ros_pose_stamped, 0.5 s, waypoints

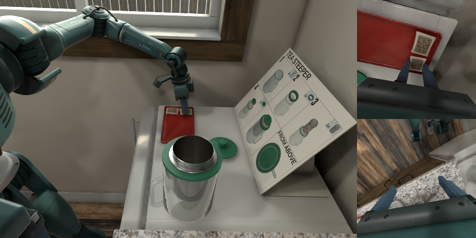R 370 -190 250, 0 0 -100, 0 100 0, 110. L 383 557 25, 19 4 -98, -26 96 -1, 32. Base. Camera 570 -236 592, -21 77 -61, 96 29 4
right_pose: {position: {x: 0.3704, y: -0.1903, z: 0.2498}, orientation: {x: 0.000, y: 1.000, z: 0.000, w: 0.000}}
right_gripper: {position: 0.1100}
left_pose: {position: {x: 0.3828, y: 0.5573, z: 0.0248}, orientation: {x: -0.133, y: 0.986, z: 0.009, w: 0.099}}
left_gripper: {position: 0.0316}
base: {forward: 0.0000, left: 0.0000, turn_left: 0.000}

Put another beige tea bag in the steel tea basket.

right_pose: {position: {x: 0.3704, y: -0.1904, z: 0.2498}, orientation: {x: 0.000, y: 1.000, z: 0.000, w: 0.000}}
left_pose: {position: {x: 0.3826, y: 0.5574, z: 0.0197}, orientation: {x: -0.134, y: 0.986, z: 0.009, w: 0.100}}
left_gripper: {position: 0.0000}
base: {forward: -0.0002, left: -0.0001, turn_left: 0.000}
